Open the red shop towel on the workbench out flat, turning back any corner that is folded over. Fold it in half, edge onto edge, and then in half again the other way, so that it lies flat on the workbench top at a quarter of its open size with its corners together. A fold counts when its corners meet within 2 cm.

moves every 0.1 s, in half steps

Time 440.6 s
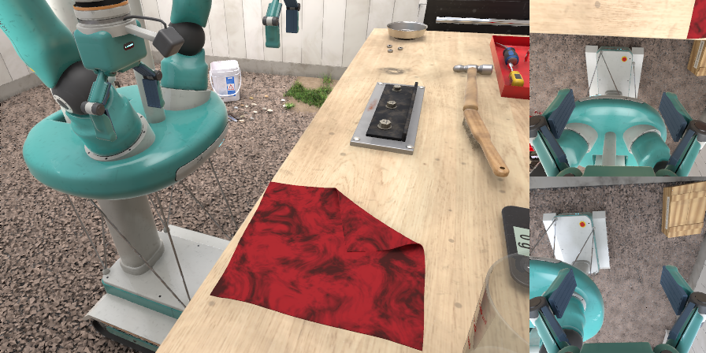C535 R445557373500600500461500408096e384487410 L502548439500600500461500408096e470492503

R500498500500500500489 L500498500
R511502497500502500500
R528508491498508499478
R551518483498512499500
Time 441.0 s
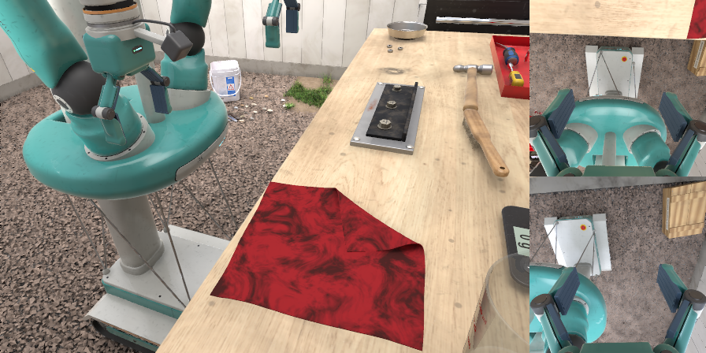C535 R449558371500600499457500410084e386487408 L502548439500600500461500408096e470492503

R570526475499516497473
R584530470498520496500
R595534467496522495487
R600536467496524495500
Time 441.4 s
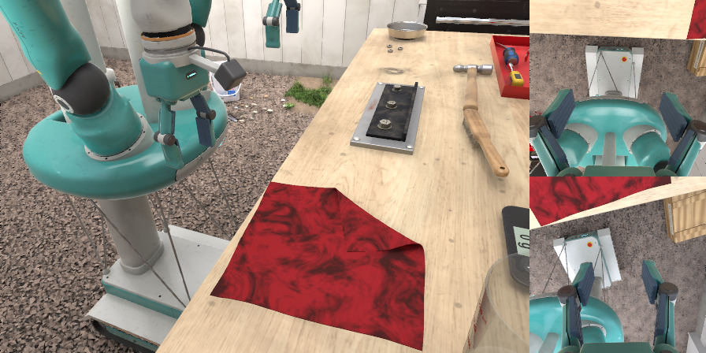C535 R468566365502600498444499417052e402490399 L502548439500600500461500408096e470492503

R601536466496524495483
R601536466496524495500
R601536466496524495483
R601536466497526494500
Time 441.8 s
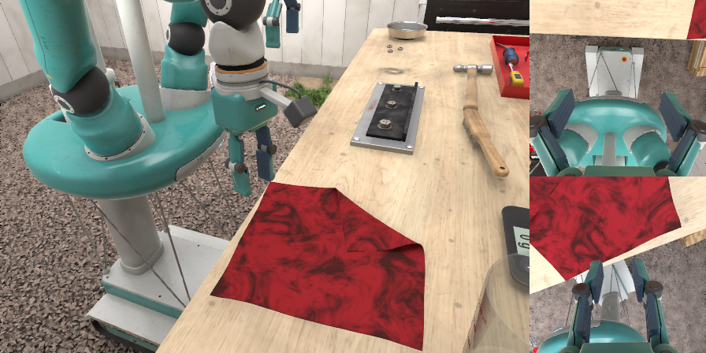C535 R490574357504600495430499429030e422498392 L502549439500600500461500408096e469492503

R601538466497530494483
R598542466496528495500
R595546467496520495492
R584550470496512495500
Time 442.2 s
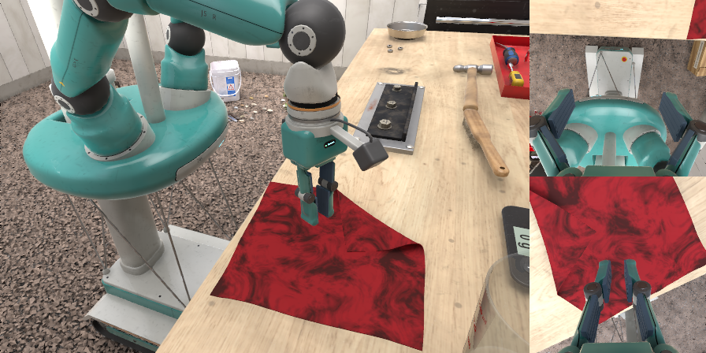C535 R511584350505600492418500442016e442513387 L502549439500600500461500408096e469492503

R570550475
R552542482
R533532487
R518518492
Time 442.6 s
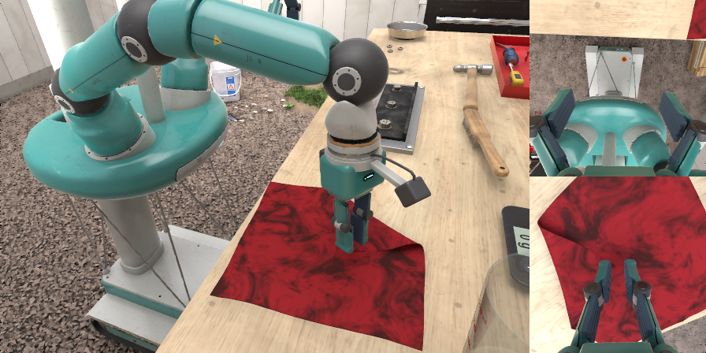C535 R521593347506599491418500443016e454528386 L502549439500600500461500408096e470492503

R506506497
R500498500
hold
hold
hold
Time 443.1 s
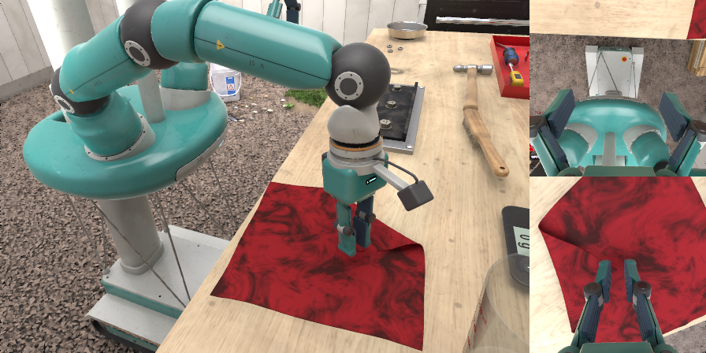C535 R522594346506599491418500443016e455530386 L502549439500600500461500408096e470492503

hold
R497494501
hold
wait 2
R499500502502500501500
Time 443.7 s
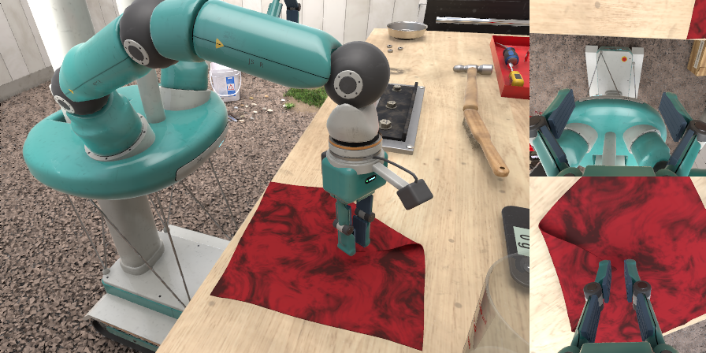C535 R522593346506599491418500443016e455529386 L502549439500600500461500408096e470492503

R498504503503500499500
R496506502503500499500
R496506502503500499500
R495508504505500499500
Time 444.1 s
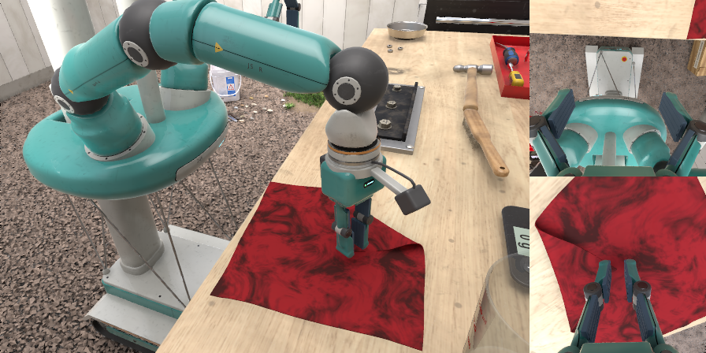C535 R521595347506600493418501443016e455530385 L502549439500600500461500408096e470492503

R495508504
R496506502503500499500
R498508503503500499500
R499510502
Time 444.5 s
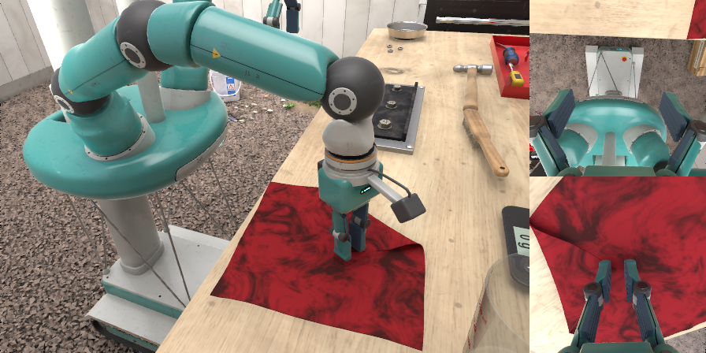C535 R521597348507600496418503443016e454530385 L502549439500600500461500408096e470492503

R499508502
R497508501
R499498502
hold
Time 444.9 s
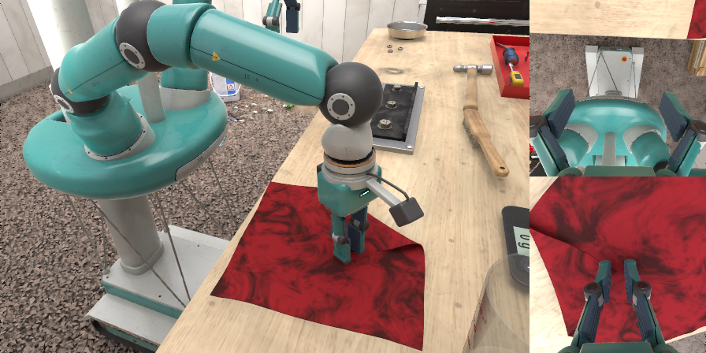C535 R521599348507600496418504443016e454530384 L502548439500600500461500408096e470492503

R500498500
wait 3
R498500499
R500502500500500500512
R505502503
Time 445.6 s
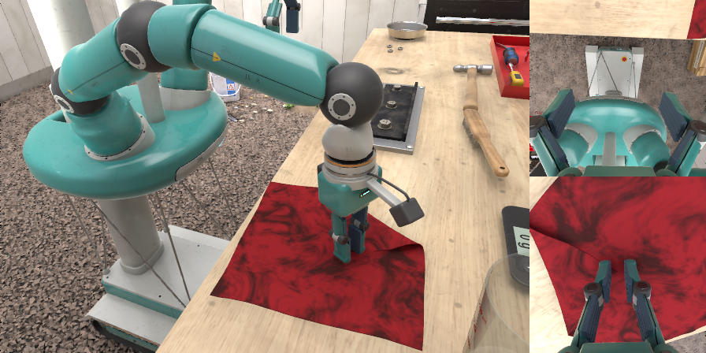C535 R521599348507600496418504443016e454530384 L502548439500600500461500408096e470492503

R508502507499500502525
R511502509
R511504509499500502525
R511504509499500502500
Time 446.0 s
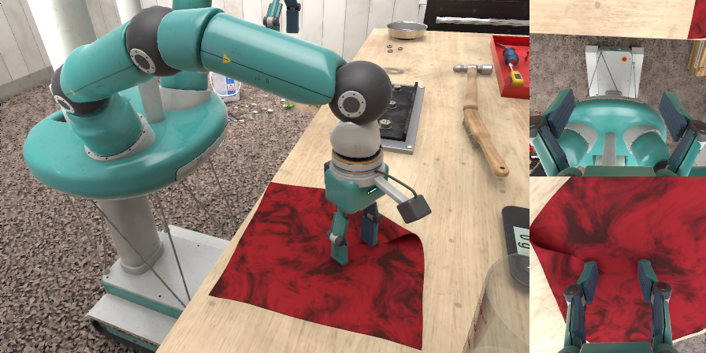C535 R523599349506600495418502443053e457532386 L502549439500600500461500408096e470492503

R511504509499500502517
R513504510
R513504510500500500518
R511504509
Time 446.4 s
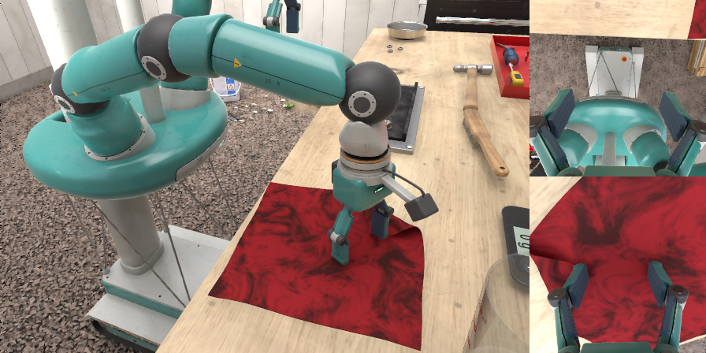C535 R526600351505600495418501443075e459535387 L502549439500600500461500408096e470492503

R511504509500500500517
R512504507
R510506506
R504502505
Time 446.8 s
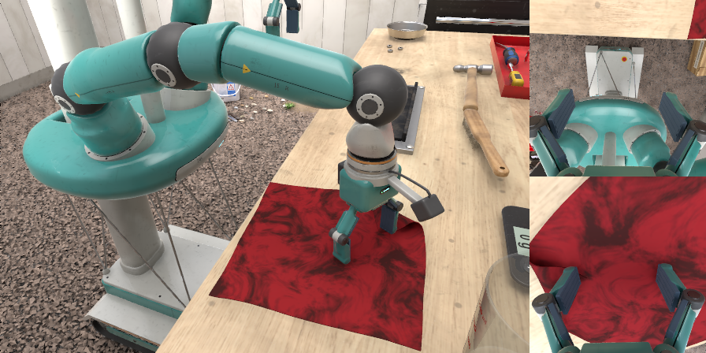C535 R528602353505600495418501443088e462538388 L502549439500600500461500408096e470492503

R501500503
hold
hold
R500488500
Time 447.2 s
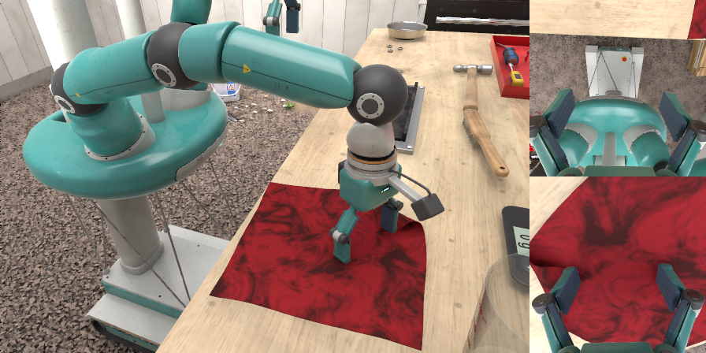C535 R528601353504600495418501443088e462538388 L502549439500600500461500408096e470492503

R502476504498500499497
R519468527488500493500
R536466550478500485496
R544480564475500483500
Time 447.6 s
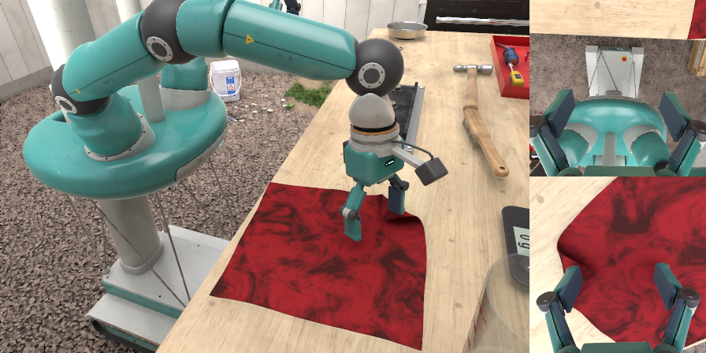C535 R533596358510599487418501443083e460530392 L502549439500600500461500408096e470492503

R541502561476500486500
R529516538484500491500
R516518516496500495496
R508512507
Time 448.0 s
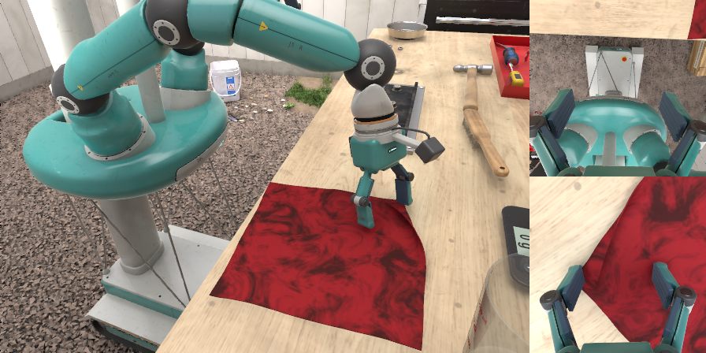C535 R539599367517596476418500443079e461526398 L502549439500600500461500408096e470492503

R508504507500498500488
R512496511
R516492516500500500479
R518494517
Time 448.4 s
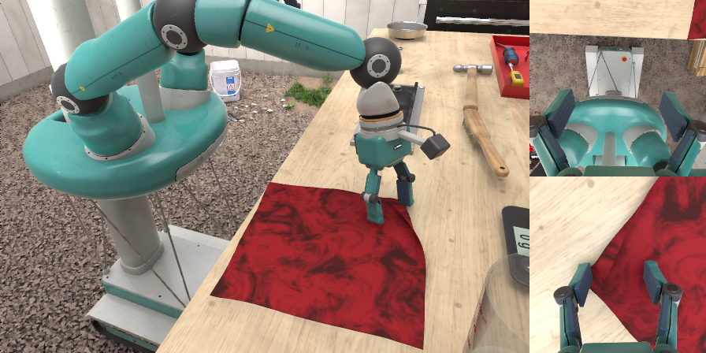C535 R542599370517596476418500443057e464528399 L502549439500600500461500408096e470492503

R522492517500500500479
R524492518
R526492519500500500486
R523488520
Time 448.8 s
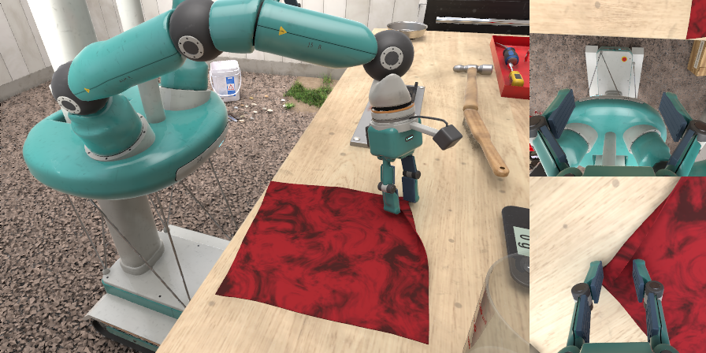C535 R548598374516596476418500443033e468533403 L502549439500600500461500408096e470492503

R521484516
R511486509
hold
hold
hold
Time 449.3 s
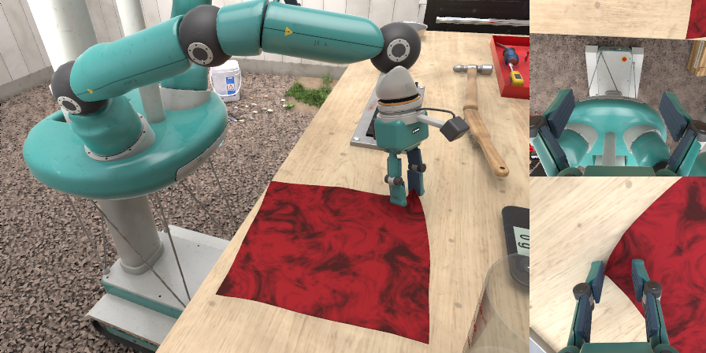C535 R550596375517596476418500443033e470536406 L502549439500600500461500408096e470492503

R487472495
R471450486500496500500
R446444469502480504500
R424456452506464510503
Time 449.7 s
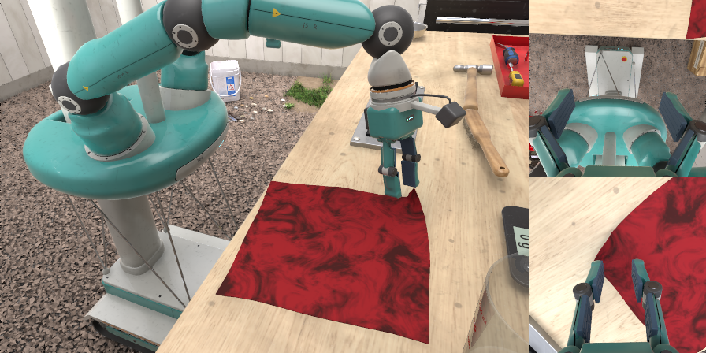C535 R546590373517596476420500440033e464527402 L502549439500600500461500408096e470492503

R410468439506456513500
R404482438506454513504
R400490438506454513500
R397494434506452513500
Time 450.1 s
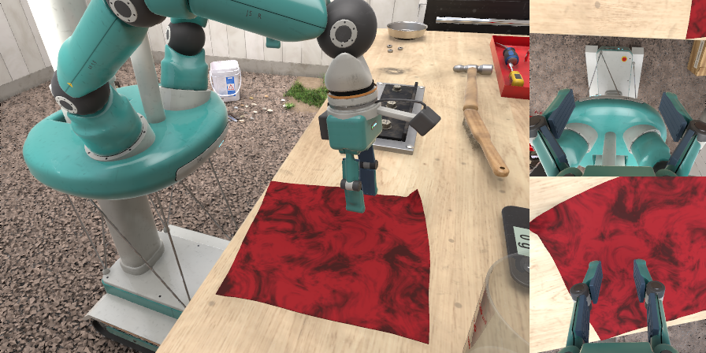C535 R524584359514598487447497415038e449516391 L502549439500600500461500408096e470492503

R394498432508452514500
R393500434508452514504
R398504437506452513500
R405510441505454512500
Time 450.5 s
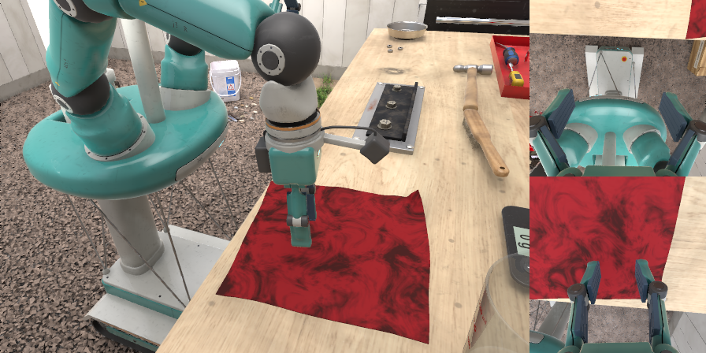C535 R501585344508600497481498402042e436512383 L502549439500600500461500408096e470492503

R414518446505460512500
R422522451504468509500
R441520462502476508500
R459514474501482505500
